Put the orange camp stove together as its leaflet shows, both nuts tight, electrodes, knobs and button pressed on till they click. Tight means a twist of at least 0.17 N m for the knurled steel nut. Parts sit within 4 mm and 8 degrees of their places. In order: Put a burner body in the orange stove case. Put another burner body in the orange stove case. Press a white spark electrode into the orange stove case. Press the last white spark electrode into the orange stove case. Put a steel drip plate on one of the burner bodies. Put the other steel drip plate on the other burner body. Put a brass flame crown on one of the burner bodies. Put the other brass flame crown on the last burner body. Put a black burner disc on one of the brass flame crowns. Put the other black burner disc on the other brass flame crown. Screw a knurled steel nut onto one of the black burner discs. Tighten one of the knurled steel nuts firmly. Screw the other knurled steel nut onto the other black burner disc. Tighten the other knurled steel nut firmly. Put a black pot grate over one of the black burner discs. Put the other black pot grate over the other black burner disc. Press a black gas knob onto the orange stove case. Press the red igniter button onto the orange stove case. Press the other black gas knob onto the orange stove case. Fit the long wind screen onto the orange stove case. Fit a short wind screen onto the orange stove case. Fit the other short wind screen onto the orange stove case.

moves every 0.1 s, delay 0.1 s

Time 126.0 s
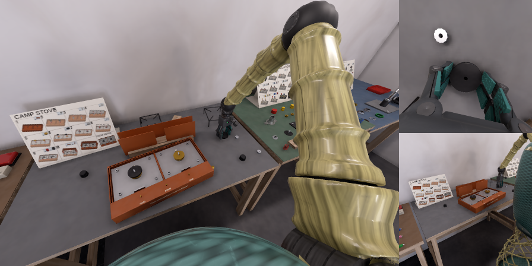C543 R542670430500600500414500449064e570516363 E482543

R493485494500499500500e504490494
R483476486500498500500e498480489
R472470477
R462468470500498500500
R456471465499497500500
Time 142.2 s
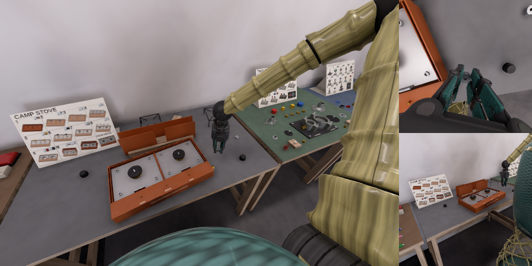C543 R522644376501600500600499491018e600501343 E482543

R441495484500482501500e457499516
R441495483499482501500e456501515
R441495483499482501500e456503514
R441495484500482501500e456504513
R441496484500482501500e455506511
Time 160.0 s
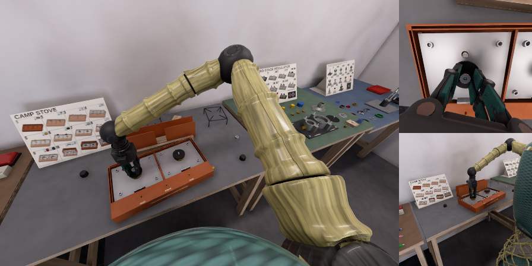C543 R422648348500600499596500528028e529540373 E482543

R500500500500448500500
R500500500500449500500e505511504
R500500500500449500500
R500500500500453500500e503510503
R500500500500461500500
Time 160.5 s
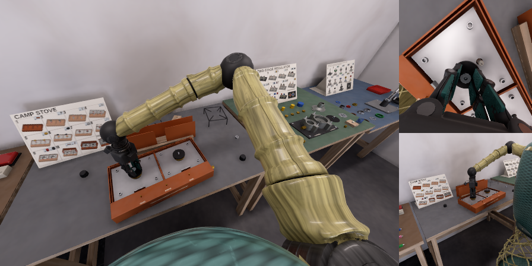C543 R422648348500600499531501595028e531546375 E482543

R500501499500474500500
R500500499500489500500
hold
R500500500500500500500
Re501504501
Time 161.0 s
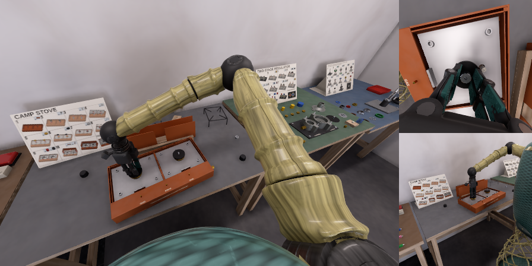C543 R423648348500600499500501600028e532548376 E482543

hold
hold
R499499500500521500489
R499499500500543500500e496491497
R500500499500550500500e496492497
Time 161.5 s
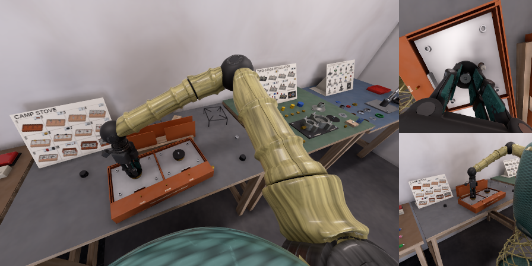C543 R422648348500600499522501598023e532548375 E482543

R501501500500550500500e496492497
R501501500500550500500e497491497
R501501500500550500500e497491497
R501501500500550500500
R500500500500550499500e493488495
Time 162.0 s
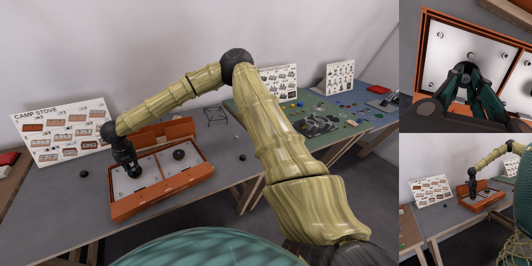C543 R422648348499600499592501538018e530543374 E482543

R500500500500550499500
R501500500500550500500e495487495
R501500500500551500500e495488495
R501500500500551499500e493487494
R501500500500552499500e492485493
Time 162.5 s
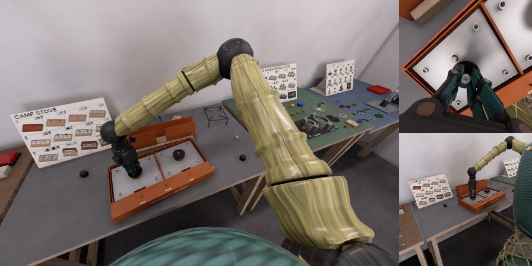C543 R422648348499600499584500446018e527536371 E482543

R500500500500553500500
R501500500500553500500e491481490
R500500500500552499500e490483490
R500500500500553499500e489483489
R500500499500553499500e489480488
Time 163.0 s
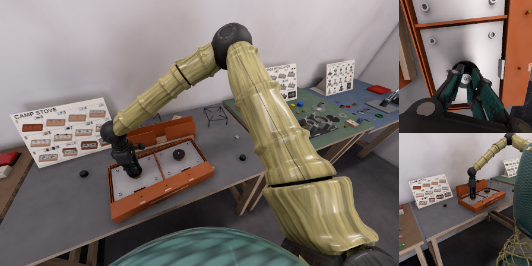C543 R422648348500600499500499400018e523526367 E482543

R501500500500553499500e488480487
R501500500500553500500e486478485
R500500499501554500500e485477483
R500500499500555499500
R500500500500555499500e481476478
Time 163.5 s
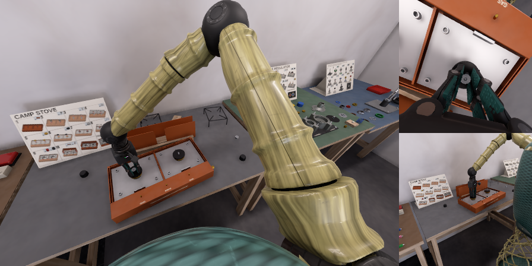C543 R422648348499600500414499448018e516515359 E482543

R500500500500555499500
R500499500500555500500e479476475
R500499499500555500500
R500499499500555499500e475477470
R500499499501555499500e475480469
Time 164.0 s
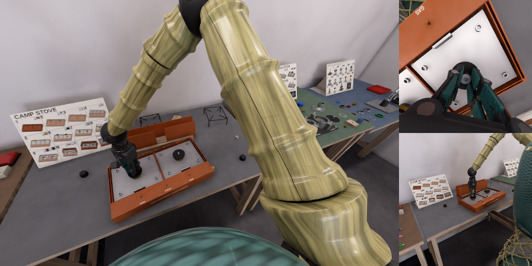C543 R422649348499600499413500549018e505502346 E482543

R500499499501555499500
R500499500500548500500
R500499499500537500500e483489478
R500499500501522500500
R500499500501508499500
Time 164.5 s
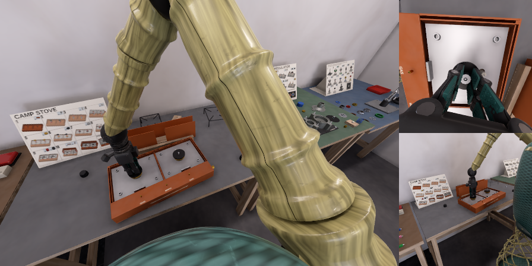C543 R422649348499600499481501598018e493494332 E482543

hold
R500499500500500500500
hold
R500499499500500500509
R500499499500485500500
